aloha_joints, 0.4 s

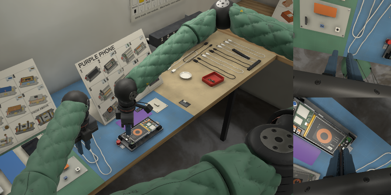R joints 93 3 -109 95 -89 71 -142, 651 240 78, 0 0 -100, -80 60 0, 9. L joints 88 76 -97 119 85 -82 48, 630 450 140, 0 0 -100, 7 -100 0, 20. Torso joints 736. Base. Camera -92 758 994, 59 -49 -64, -64 -77 0
[1.533, 1.327, -1.690, 2.082, 1.476, -1.437, 0.832, 0.18, 1.626, 0.059, -1.900, 1.661, -1.554, 1.236, -2.472, 0.08, 0.736, 0.000, 0.000, 0.000]

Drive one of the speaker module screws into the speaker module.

[1.533, 1.327, -1.690, 2.082, 1.477, -1.437, 0.832, 0.18, 1.623, 0.061, -1.899, 1.659, -1.552, 1.240, -1.862, 0.00, 0.736, 0.000, 0.000, 0.000]
